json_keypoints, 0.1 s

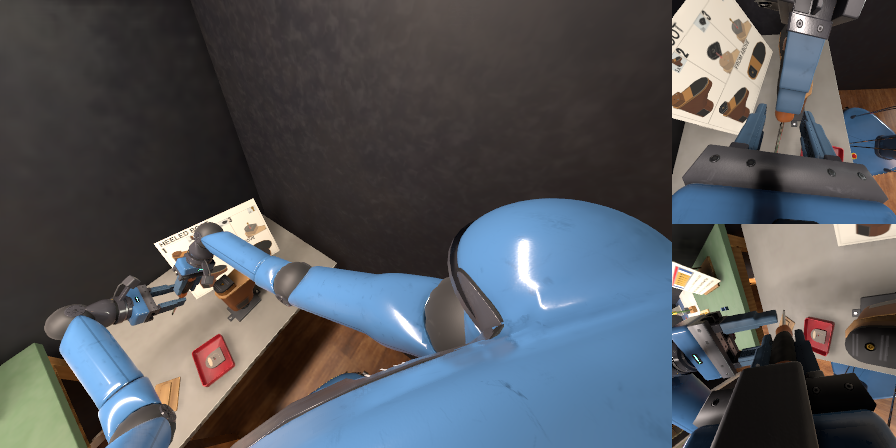R 613 215 307, -4 65 -76, 27 -72 -64, 31. L 608 246 295, 26 -67 -69, -96 -22 -15, 48. Base. Camera 97 -40 986, 56 -33 -76, -51 -86 0
{"right": {"points": [617.0, 136.4, 397.9, 605.8, 233.1, 323.3, 619.7, 196.5, 291.0]}, "left": {"points": [576.6, 327.3, 378.3, 575.4, 238.9, 290.3, 641.1, 254.1, 300.6]}, "base": [0.0, 0.0, 0.000]}

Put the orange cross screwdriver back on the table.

{"right": {"points": [616.9, 136.2, 398.2, 609.8, 221.9, 313.9, 615.3, 207.5, 301.1]}, "left": {"points": [579.4, 318.6, 369.8, 578.6, 230.2, 281.8, 644.3, 245.5, 292.3]}, "base": [0.1, 0.0, 0.000]}
